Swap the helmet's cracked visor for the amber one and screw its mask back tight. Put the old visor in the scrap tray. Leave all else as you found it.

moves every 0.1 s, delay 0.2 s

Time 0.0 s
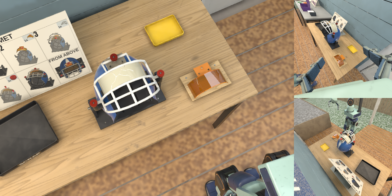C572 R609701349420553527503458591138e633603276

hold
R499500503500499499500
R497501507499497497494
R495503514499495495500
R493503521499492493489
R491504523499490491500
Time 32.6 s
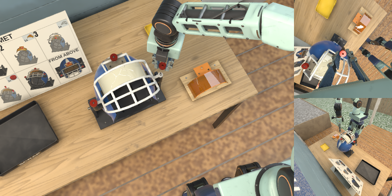C572 R514735357500600501595500470024e581626315

R515538533501524500500
R513543529501522500500
R511546526501519500500
R510548524501517500500
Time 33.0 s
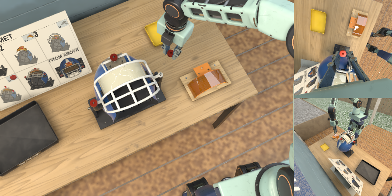C572 R522747372500600499579499438024e580635323

R509548522501515500500e495532519
R508548521501513500500
R508550521501512500500
R507550521502510501500
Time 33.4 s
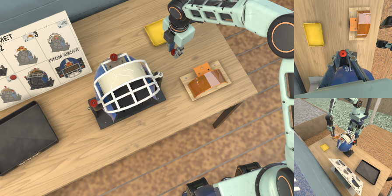C572 R527767383501600499560499420024e577648332

R507549519501508501500
R507548517501507500500
R505547514501505500500
R502539508
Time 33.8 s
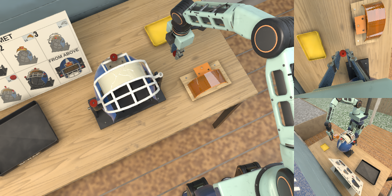C572 R530788392500600499547499412024e575665339

R501530502
R500520500501500500500
R500513500
R500506500
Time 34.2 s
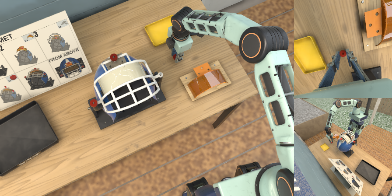C572 R532806396500600499543499410024e573680342

hold
hold
R500502499500500500511
hold
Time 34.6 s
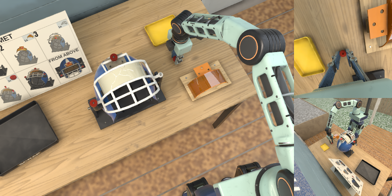C572 R532809396500600500542500409024e572682342

hold
hold
R499500500
hold
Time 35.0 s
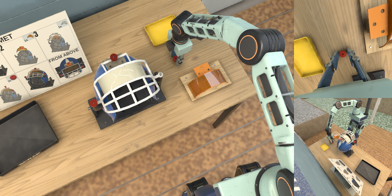C572 R532809396500600500542500409035e572682342

hold
hold
R500490500
R500479500
R498466499
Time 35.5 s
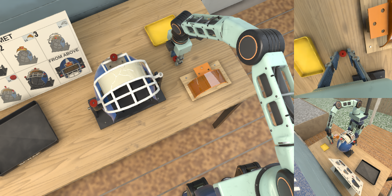C572 R532809396500600500542500409035e572682342

R496458496500501500500
R493452493500502500500
R490449490499503500500
R486447488499504500500
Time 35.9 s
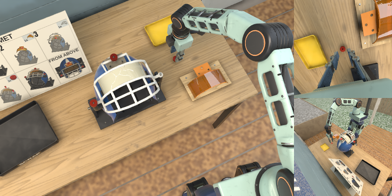C572 R531796395500600501542501409035e573671341

R484448487499505499500
R483448485499505499500
R482449485499505500500e499471484
R482451484499506500500e499474484
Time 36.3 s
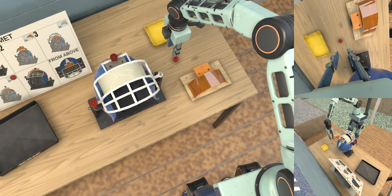C572 R525773390500600501536501407035e573654334

R480452482499507500500
R477454479499507500500
R474454478499508500500
R474457477499509499500
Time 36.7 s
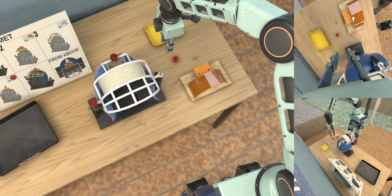C572 R517752383500600501528501404035e572642327

R472460475499510500500
R469464472500511500500
R467467470500511500500
R464472468499512500500
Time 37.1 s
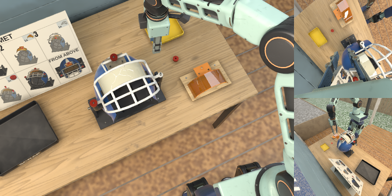C572 R506733373500600500515500401035e567633318

R463478466499514500503
R461485464499514500500
R461492462500514500500
R460500462500515500500
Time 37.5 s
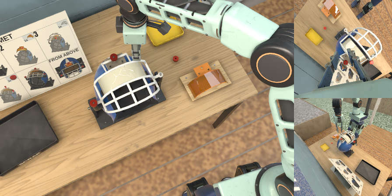C572 R490720359500600500495500400037e559629310

R461507462499514500500
R462515463499513500500
R465522465500513501500
R469527467500511501500
